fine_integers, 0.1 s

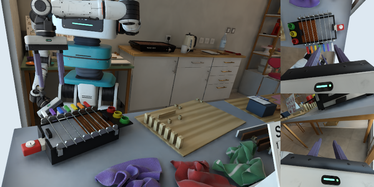R 298 -33 676, 42 82 -39, 71 -56 -43, 50. L 475 -34 977, 15 10 -98, 62 -79 1, 60. Base. Camera 1137 244 1241, -92 8 -38, 4 99 11
29764,-3334,67595,-20175,-6448,-9855,5004,47499,-3413,97750,-29107,-10040,-2694,6032,0,0,0

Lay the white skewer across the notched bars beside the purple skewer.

29787,-3325,67586,-20181,-6448,-9853,5004,47491,-2470,99902,-29069,-10033,-2657,6032,-2,2,0
